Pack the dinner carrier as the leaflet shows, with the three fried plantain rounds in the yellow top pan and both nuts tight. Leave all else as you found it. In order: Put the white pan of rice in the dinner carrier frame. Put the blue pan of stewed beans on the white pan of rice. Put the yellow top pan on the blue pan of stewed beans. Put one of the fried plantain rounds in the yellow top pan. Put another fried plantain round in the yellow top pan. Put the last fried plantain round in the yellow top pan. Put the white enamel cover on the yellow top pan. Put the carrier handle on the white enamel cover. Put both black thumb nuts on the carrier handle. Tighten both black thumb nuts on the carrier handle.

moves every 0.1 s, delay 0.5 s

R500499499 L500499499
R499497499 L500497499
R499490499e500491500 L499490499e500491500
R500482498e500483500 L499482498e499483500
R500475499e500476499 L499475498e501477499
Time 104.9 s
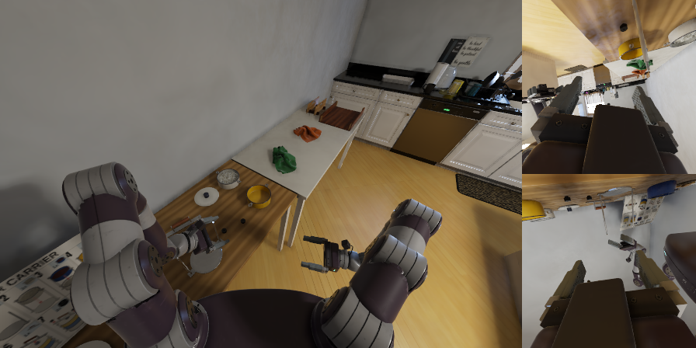C544 R542676325403507524476501403094e605604315 L460663341558556560451466580094e426562306

R499473499e499474500 L500473499e502474497
R499474499e500475500 L500474499e501475498
R500477499e500478500 L499477499e500478501
R500478499e500479500 L499479499e499479501
R500481499e501482500 L499482499e499483502
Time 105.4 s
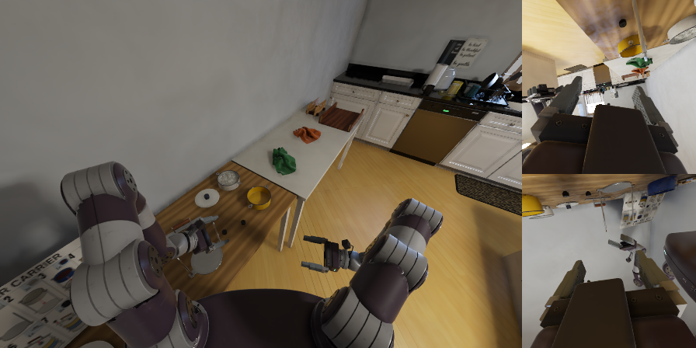C544 R542675325403507524476501403094e605604315 L460662341558556560451466580094e426562305

R499488499e501489501 L500488499e498489505
hold
hold
hold
hold
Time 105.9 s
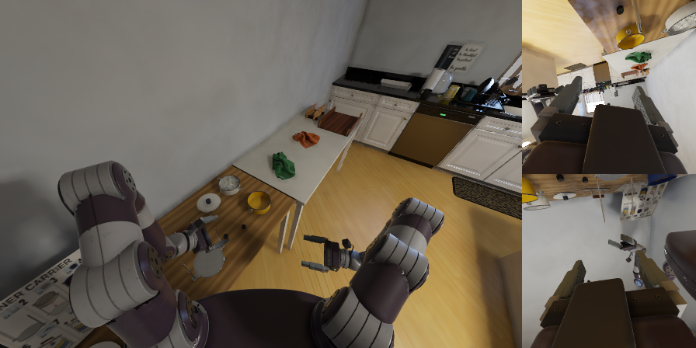C544 R542674325403507524476501403094e604603315 L460661341557556560451466580094e427561305

R500499498
R501504502504500495497 L493501503501499504500
R503513509511500487500 L482504511501498511500
R507519520518502480495 L471504520502494516500
R512521532522505475500 L463499529504489517500
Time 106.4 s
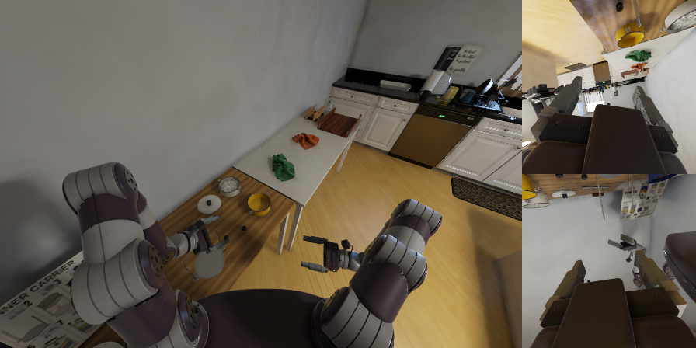C544 R542675325403507524476501403094e605604315 L460663341558556560451466580094e426562306

R517519540524508473496 L457494534506486517500
R522515544523509473500 L455489534506484517500
R526511544521510473496 L454486531505482516500
R529508544520510472500 L453484528504480514500
R532505542519509471495 L454484525501478512500
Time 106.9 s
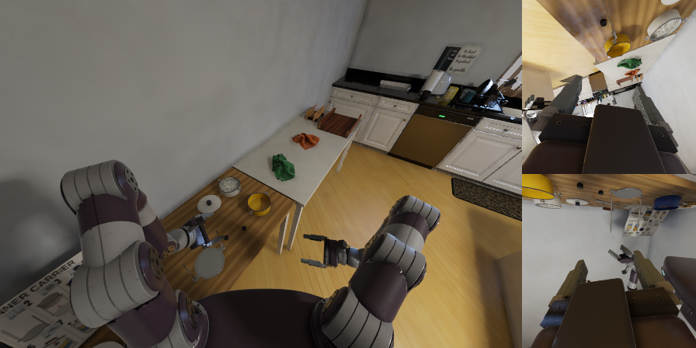C544 R545682331407522529476525406087e603601317 L452664348544563564452456576094e428560305

R535502540517509471500 L456484522497477510500
R537499538515509471496 L468488518492480507500
R538497536512509470500 L485492513488487504500
R540495532510509469495 L502499504483496502500
R541492529508508469500 L513508492479505500500
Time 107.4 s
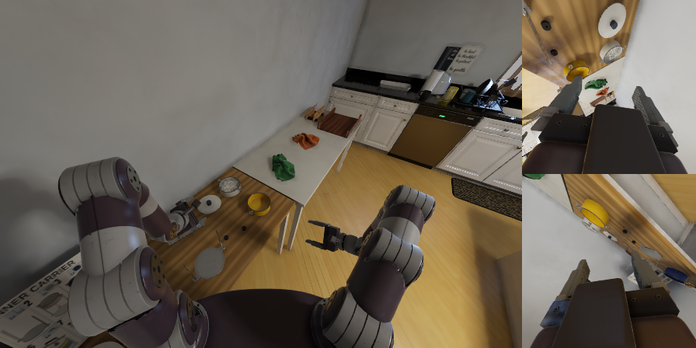C544 R558689355431546556487569429074e597594320 L428658365504564577447436555094e433556302

R541490526505507468494 L518514480477508498500
R540488523502507467500 L516515472477507497500
R538487519498505466492 L513512472480505497500
R535485515493503465500 L509508478486504497500
R526484513489498465491 L505505485491502498500
